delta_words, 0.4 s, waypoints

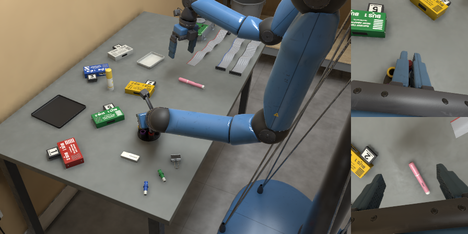R 29 739 1306, -16 99 2, 77 11 63, 94. L -101 821 980, -29 59 75, 93 0 36, 11. Base. Camera 873, 0 64 77, 100 -1 0

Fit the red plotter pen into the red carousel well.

R right 0 L right 3 up 46 near 6 close 10 B500500500
